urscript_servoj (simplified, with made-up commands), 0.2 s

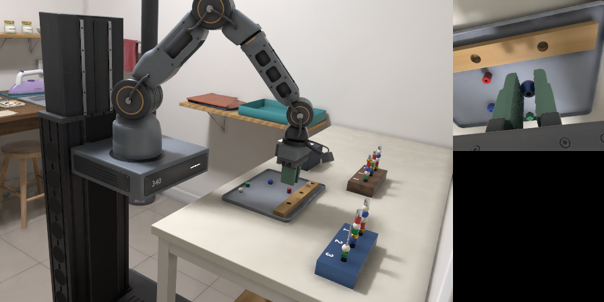R joints -23 33 107 1 41 23, 467 176 81, -1 0 -100, 0 -100 0, 16. Torso joints 495. Base. Camera 829 -760 477, -50 81 -32, 84 54 8
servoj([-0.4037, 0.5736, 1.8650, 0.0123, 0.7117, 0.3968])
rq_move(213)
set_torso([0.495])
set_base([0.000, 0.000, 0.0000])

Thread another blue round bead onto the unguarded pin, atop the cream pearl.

servoj([-0.3029, 0.5865, 1.7638, 0.0036, 0.7994, 0.3031])
rq_move(228)
set_base([0.000, 0.000, -0.0002])
